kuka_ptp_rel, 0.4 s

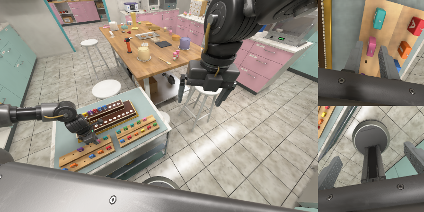R joints 156 8 -127 122 -34 44 -156, 377 -86 499, 0 0 -100, 0 -100 0, 110. L joints 74 70 -110 117 -60 -20 80, 338 444 89, 0 0 -100, -79 -62 0, 29. Torso joints 859. Camera 126 10 750, 64 9 -77, 13 -99 0

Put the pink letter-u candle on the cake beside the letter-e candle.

R: PTP_REL {A1 0.05, A2 0.06, A3 0.03, A4 0.11, A5 0.01, A6 -0.03, A7 0.04}
L: PTP_REL {A1 -1.40, A2 -0.59, A3 -0.17, A4 -1.20, A5 1.56, A6 -0.51, A7 -0.93}
